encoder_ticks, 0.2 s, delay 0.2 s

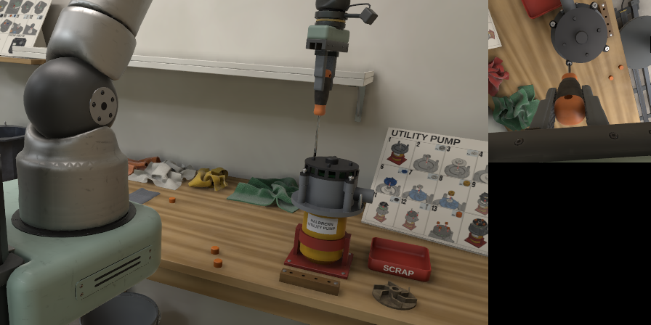R joints -6 28 -33 84 16 73 68, 564 -160 396, -1 0 -100, -99 12 1, 31. Torso joints 582. Base. Camera -325 -480 448, 84 48 -25, 51 -86 7
1977,2372,1667,2998,2226,2880,2824,31,582,0,0,2048

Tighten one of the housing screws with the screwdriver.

2063,2350,1801,2998,2156,2864,2250,22,582,0,0,2048
